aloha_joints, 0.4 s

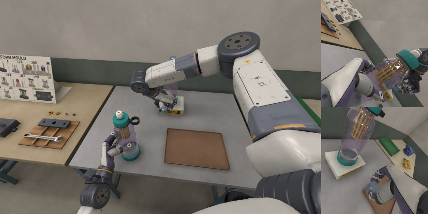R joints 102 30 -120 91 -96 99 -26, 557 -255 153, 1 0 -100, -10 -99 0, 27, tips 15 25 124, 24 67 125, 6 66 125, -10 41 57, -21 41 52. L joints -8 7 -27 110 35 -9 59, 486 -39 136, 34 -94 3, -94 -34 -2, 78, tips 16 3 126, 21 -90 127, 4 -89 126, -12 -90 122, -27 -89 109. Torso joints 717. Base. Head -25 44. Camera 124 -35 633, 65 -30 -69, -42 -91 0
[-0.133, 0.131, -0.476, 1.918, 0.606, -0.159, 1.033, 0.81, 0.016, 0.003, 0.126, 0.021, -0.090, 0.127, 0.004, -0.089, 0.126, -0.012, -0.090, 0.122, -0.027, -0.089, 0.109, 1.787, 0.527, -2.097, 1.583, -1.677, 1.732, -0.460, 0.28, 0.015, 0.025, 0.124, 0.024, 0.067, 0.125, 0.006, 0.066, 0.125, -0.010, 0.041, 0.057, -0.021, 0.041, 0.052, 0.717, 0.000, 0.000, 0.000, -0.434, 0.767]

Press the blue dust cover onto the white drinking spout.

[-0.133, 0.131, -0.476, 1.916, 0.610, -0.158, 1.036, 0.65, 0.012, -0.022, 0.128, 0.021, -0.080, 0.127, 0.005, -0.079, 0.124, -0.011, -0.083, 0.122, -0.027, -0.086, 0.110, 1.979, 0.430, -2.075, 1.674, -1.514, 1.808, -0.476, 0.12, 0.015, 0.038, 0.121, 0.023, 0.062, 0.124, 0.006, 0.060, 0.123, -0.010, 0.043, 0.056, -0.021, 0.041, 0.051, 0.717, 0.000, 0.000, 0.000, -0.433, 0.767]
